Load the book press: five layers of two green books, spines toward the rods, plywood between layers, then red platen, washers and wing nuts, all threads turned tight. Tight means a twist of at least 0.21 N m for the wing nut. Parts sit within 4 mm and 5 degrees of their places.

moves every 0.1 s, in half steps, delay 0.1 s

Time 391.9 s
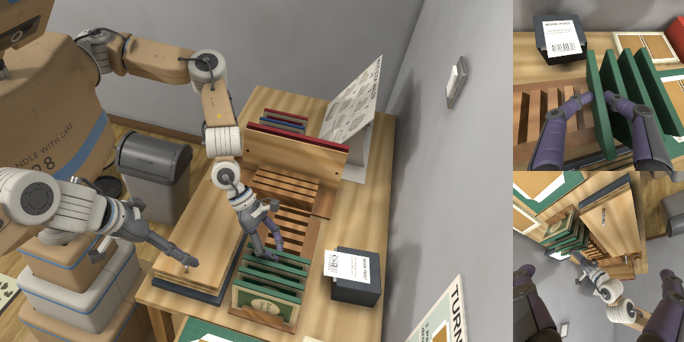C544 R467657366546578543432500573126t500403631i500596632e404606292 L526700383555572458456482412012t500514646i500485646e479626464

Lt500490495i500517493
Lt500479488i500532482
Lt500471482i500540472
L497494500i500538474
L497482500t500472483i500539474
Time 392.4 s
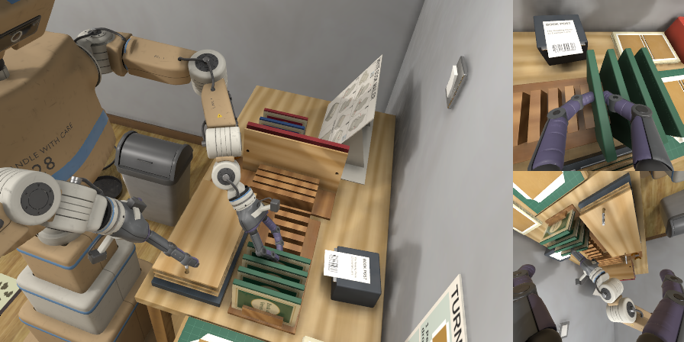C544 R467657366546578543432500573126t500403631i500596632e404606292 L526700384555572458456482412007t500511645i500488645e479626464

L497466500
L495442503497500500500
L493418505496502502500
L487400507495504503500
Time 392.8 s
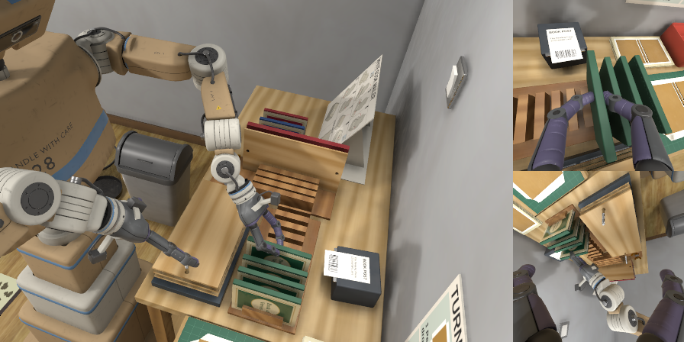C544 R467657366546578543432500573126t500403631i500596632e404606292 L526692384555572457456481412007t500511645i500488645e479622465

L480396512491506505500
L471398518485510509500
R499496507 L461408523483516512500
R504496521 L445434531474522517500
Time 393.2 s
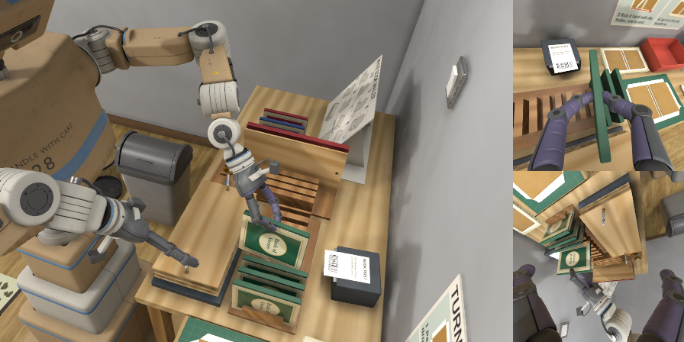C544 R467657366546578543432500573126t500403631i500596632e404606292 L521672386549571449452473417006t500510645i500488646e479612473

R509498540 L431460540464528523500e497518620
R518498565 L416482548458534528500
R522496581 L408492552454538530500
R522496576 L406498551454538530500
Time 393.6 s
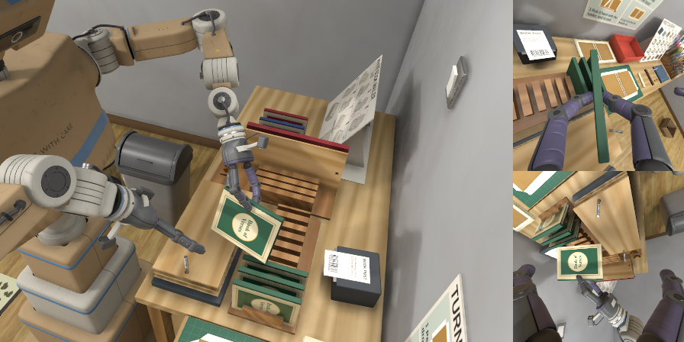C544 R470657375546578543432500573126t500403631i500596632e410605297 L506665393526561425444446437006t500510644i500487646e478613496

R514498557 L413498546456534527500
R506498531 L431498532464528520500t500474485i500540473
L453498521474520513500
L475498509487510507500
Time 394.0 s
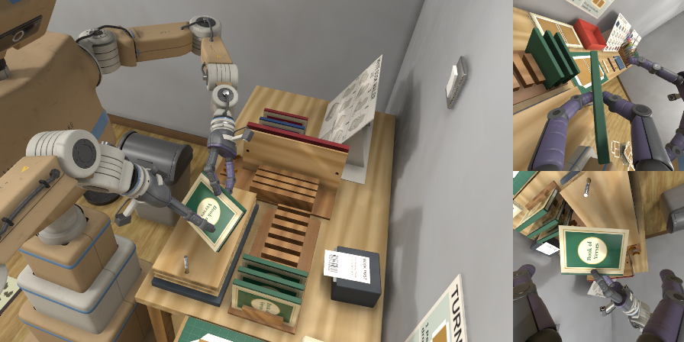C544 R473657386546578543432500573126t500403631i500596632e418604307 L490664401500541409444424466006t500510644i500487646e471626517

R497498498
L496496499
hold
hold
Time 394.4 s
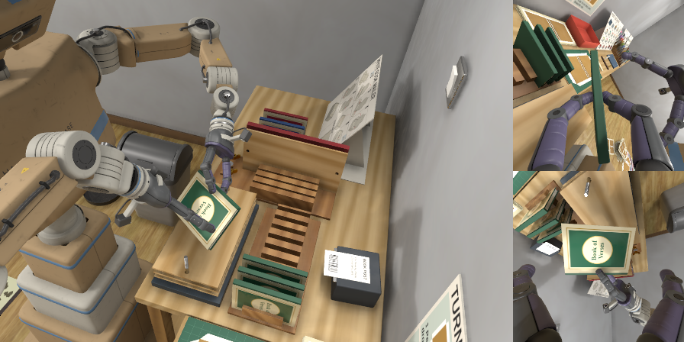C544 R473657386546578543432500573126t500403631i500596632e418604307 L488664401497537407445422471006t500510644i500487646e470629519

hold
hold
hold
R497496498 L497496498
R495496496 L497498495
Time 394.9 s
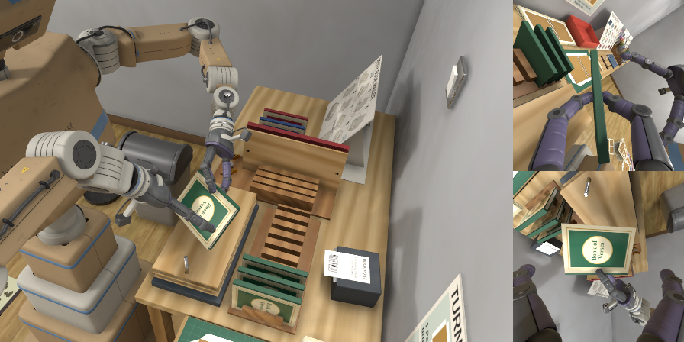C544 R473657386546578543432500573126t500403631i500596632e418604307 L488664402496537407445422471006t500510644i500487646e470629519

hold
R497498498
hold
hold
R502510507497502500500t500501500i500499500
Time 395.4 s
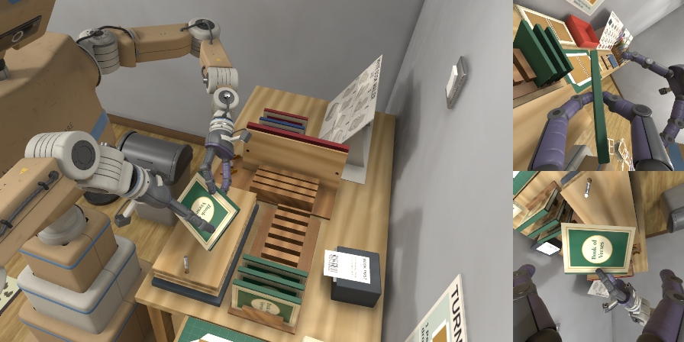C544 R473657385546578543432500573126t500403631i500596632e418604307 L488665401496537407445422471006t500510644i500487646e470629519

R513524516493504502500
R523542529488508503500 L497496500
R530554534486510502500 Li500541472
R529554531489508501500e534510560
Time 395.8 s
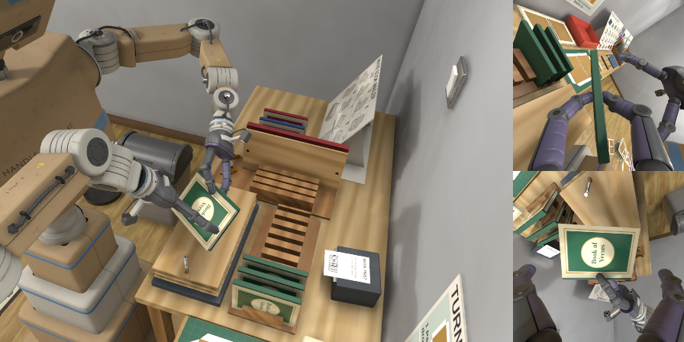C544 R476662388546580538434502575126t500404631i500594633e422604313 L488665401497537407445422471006t500510644i500487646e470629519

R524546524494506501500t500505504i500494504e525516545
R514528514t500511509i500488509
R506516505i500488508
R502506501t500505504i500494504
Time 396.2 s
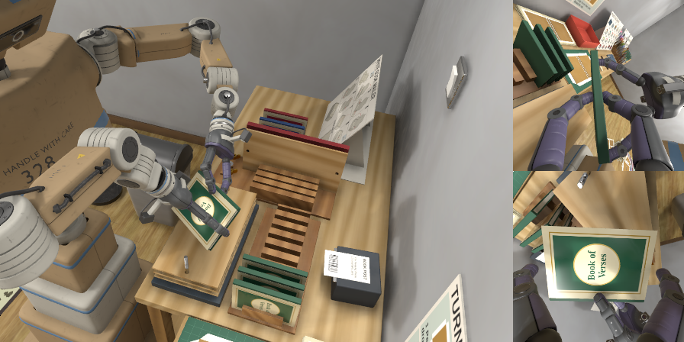C544 R481672394546583532437506578126t500409635i500590636e428607323 L488665401496537407445422471006t500510644i500488646e470629519

R500502500498500499500t500501500i500497501
Rt500505502i500489505
Rt500511505i500479508
Rt500515507i500473510
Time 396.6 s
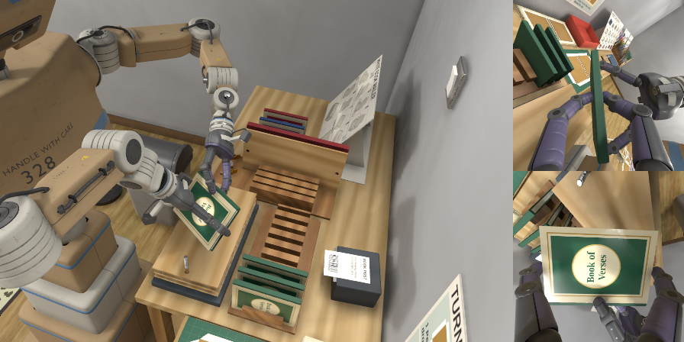C544 R482673394547583531437506577126t500413638i500586639e428608323 L488665401497537407445422471006t500510645i500487646e470629519

hold
hold
Lt500487494i500523489
L496496499t500499500i500501500
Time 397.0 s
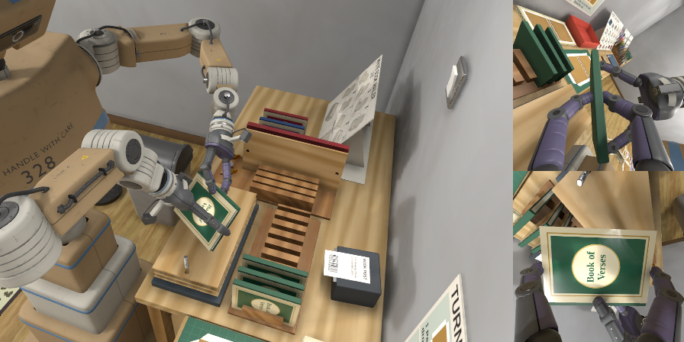C544 R482673394547583531437506577126t500414639i500584640e428608323 L488665401497537407445422471006t500510645i500487646e470629519

Lt500502500i500498500
Lt500504500i500496500
Lt500507500i500495500
Lt500508500i500494500
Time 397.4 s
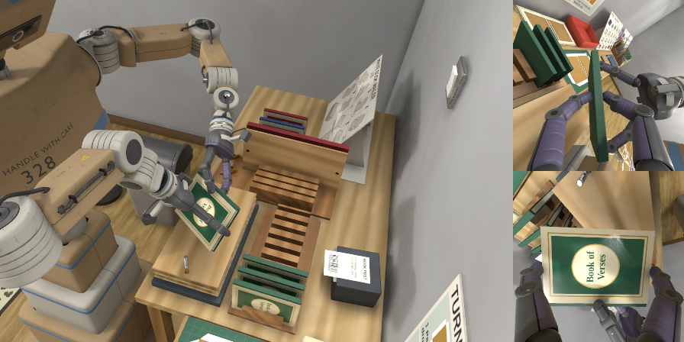C544 R482673394547583531437506578126t500414639i500584641e428608323 L488664401496537407445422471014t500514645i500483646e470629519

Lt500506501i500494500
Li500497500
L497496500i500499500
L498494506i500501500
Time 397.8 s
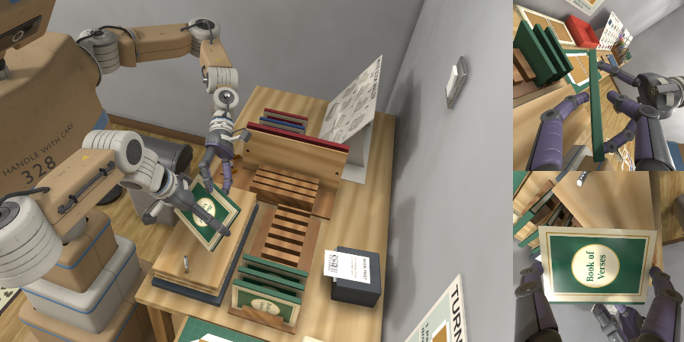C544 R482673394547583531437506578126t500414639i500583641e428608323 L488664401496537407445422471027t500521646i500478646e470629519

L498488519
L498482534
R496496499502502501500 L498468544
R496496499502504501500 L498450547
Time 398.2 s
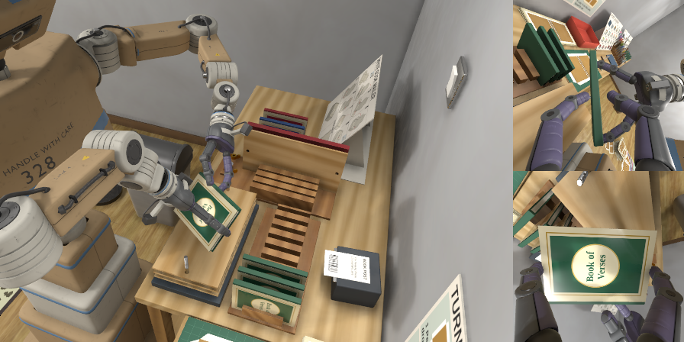C544 R482673394547583531437506578126t500414639i500583641e428608324 L488662406497537407445422471026t500521646i500479646e468628522

R496498499507514508500 L505440539504498498500t500497499i500503499
R496500499513530516500t500516507i500477508 L513446526509494495500t500490496i500515495
R496504499520550526500 L528472507520486488500t500496499i500505499
R494508498527568534500 L545512492529476479500t500490497i500515495
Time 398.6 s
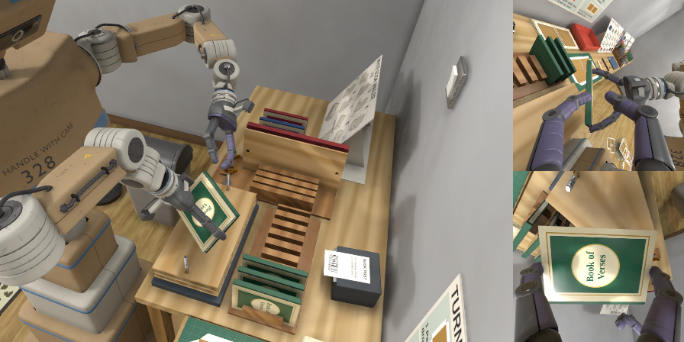C544 R482674394545584530450496586126t500414639i500583641e429609324 L491652414501541409444425466013t500515644i500486644e464623528

R493510499530576539500 L558546482535470474500t500500501i500501501e535472449
R494510498530578539500e508506522 L564566477541466471500t500504502i500494503e544472428
R493508499530580539500e505498519 L567576476546462467500t500507503
R493508499532582540500e503494515 L570580476546460467500
